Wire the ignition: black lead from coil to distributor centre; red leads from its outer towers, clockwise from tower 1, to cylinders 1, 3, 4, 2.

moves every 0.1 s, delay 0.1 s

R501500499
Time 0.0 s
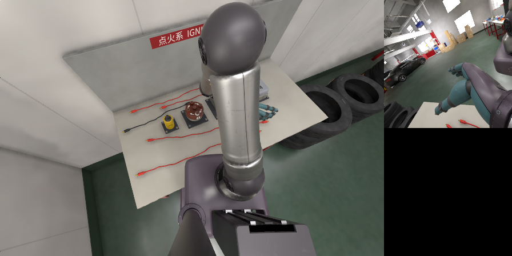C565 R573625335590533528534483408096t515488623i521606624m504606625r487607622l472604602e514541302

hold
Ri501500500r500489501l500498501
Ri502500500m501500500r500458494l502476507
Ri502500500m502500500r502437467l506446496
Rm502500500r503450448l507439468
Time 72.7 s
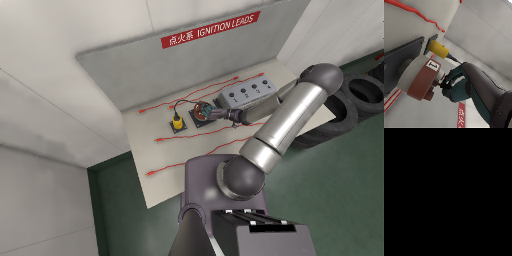C565 R517679365443515581418500443008t515533624i524558626m507555625r491540561l479540555e591584323

R498498502494501496500t506541478i495476489m498483490l500500498
R496496504489501492500t510554460i492467481m498475482r499501498l500501498e484474499
R495495506484501489500t510554460m498475482r499501498l500501498e475464500
R494495506482500488500i492466481l500501498e470462500
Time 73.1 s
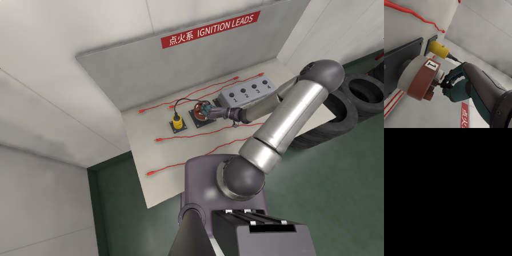C565 R516678366445524580418500443000t513541622i525558626m505547620r490541558l479541553e587579323

R497498504483500491500t511547464m499482488r500501498
R499501503486500496500t511547464i491466481
R501504502488500502500i491465481r500501498
R502506502488500505500t511548463m499482487
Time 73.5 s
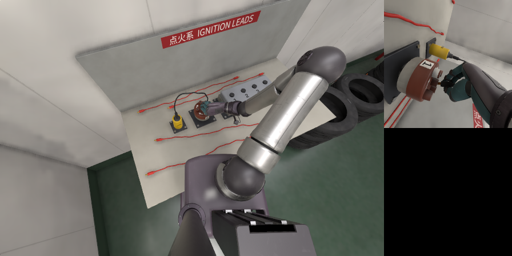C565 R515678367447540574418497443000t513541622i525557626m505546621r490543557l478541552e581572323

R502508501488501506500t511549463
R502510501488501507500i490465480
R502512500490501507500
R502513499492501507500
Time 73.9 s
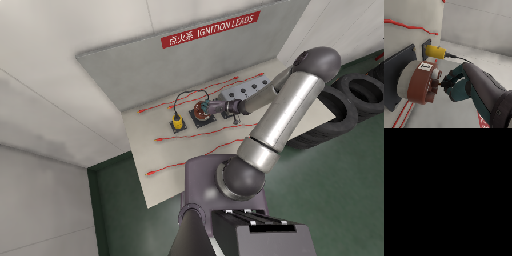C565 R515679368444544570418484445000t512541622i525556626m505546621r490543557l478541552e581574325

R502514498494501505500
R502515498
R502515498m499481486
R502515497498501500500l500501499
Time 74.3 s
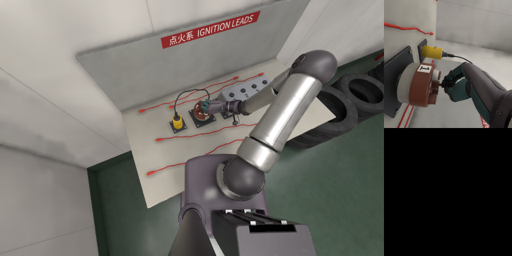C565 R515680368442544568419477446000t511541622i525555626m505546621r490543557l478541552e581577326

R503514496500501503500
R504514496501501506500r500500499
R504515495503500508500
R504515495505500507500
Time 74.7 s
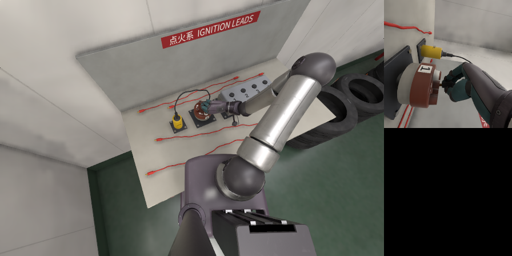C565 R515680368440540569420474446000t511541622i525555626m505547621r490544557l478542551e584580327

R504515494506500504500
R504514494506500499500i490467481
R503514494505500495500
R502513495504500492500
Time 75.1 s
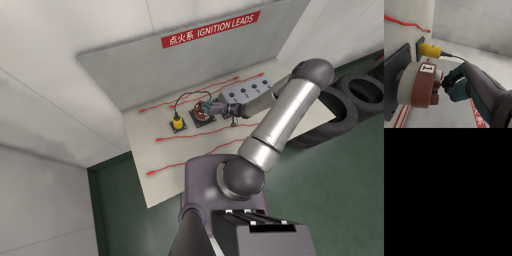C565 R515680368439534571421475444000t511541622i525555626m505547622r490544557l478542551e586583327

R502509495504501488500t514550462
R501505496505501485500
R501502495508501483500
R501500494510500484500
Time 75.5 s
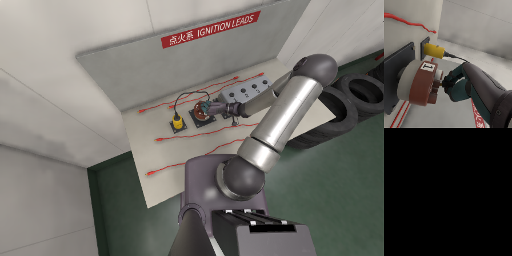C565 R515679368443537573418487444000t512540622i525555626m505546621r490544556l478542551e583577325

R501499494509500488500
R502499495
R503499495
R503499495502500498500
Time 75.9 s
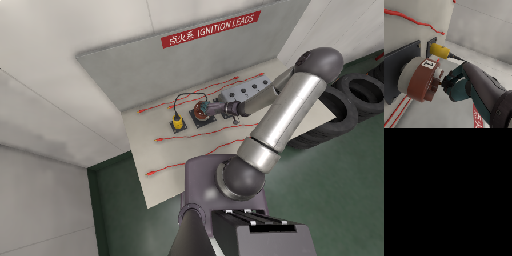C565 R515679367447537576418499443000t513540622i525556627m505545621r490544556l478542551e582573323

hold
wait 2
R501500497t510547467i491469483m499485489r500499500l501499501
R500499498500500500500t505526487i496486493m500500498r500498503l500499501
R500499499t502497500i498505498m501517503r500497507l501498504
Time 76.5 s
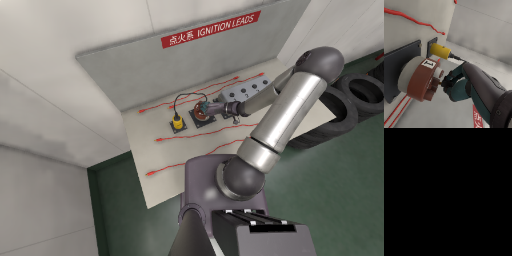C565 R515679367447537576418500443000t514540622i525556627m505546621r490543557l478542551e581573323

Rt501485502i500514499m501523504r500498508l501498505
Rt501482502i499512499r500499507l500499504
R500500498t501484502i499509500r500500505
R501500498503500502500t500495501i499502500r500500502l500500502
